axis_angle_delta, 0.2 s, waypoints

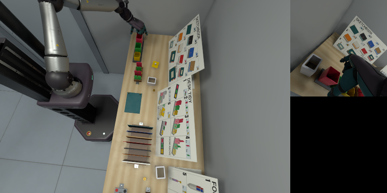R 439 478 124, 1 -1 -100, 100 -10 1, 72, tips 15 -12 123, 15 106 124, 6 43 76, -10 40 66, -21 39 59. Base. Camera 481 -316 881, 1 36 -93, 100 1 1

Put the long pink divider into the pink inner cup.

position: 0.1 0.0 0.1; gripper: 6.3; thumb: 0.0 1.0 0.2; index: 0.0 -0.5 0.2; middle: 0.0 0.0 -0.2; ring: 0.0 0.0 -0.1; little: 0.0 0.0 0.0
base: 0.0 0.0 0.0
